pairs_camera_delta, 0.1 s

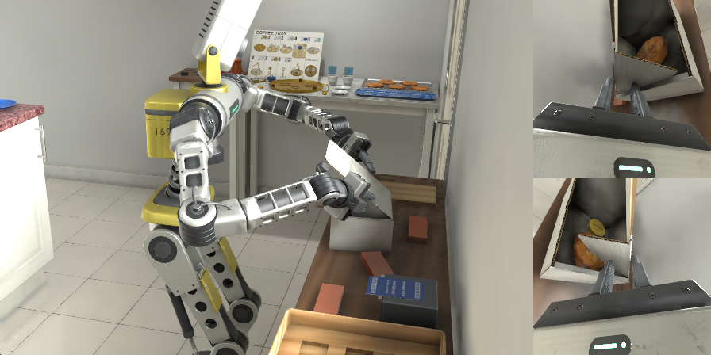R 248 61 1573, 58 16 80, 55 -80 -24, 31. L 283 -9 1767, 33 69 -64, -50 70 50, 30. Base. Camera 732, 2 -94 -35

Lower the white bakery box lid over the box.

R: position x=-1 y=+5 z=+3 rotation rx=-5.2 ry=-0.1 rz=-5.6 grip=-5 | L: position x=-2 y=+6 z=+3 rotation rx=+2.9 ry=+4.0 rz=-5.0 grip=-4 | base forward=+0 left=+0 turn_left=+0.0
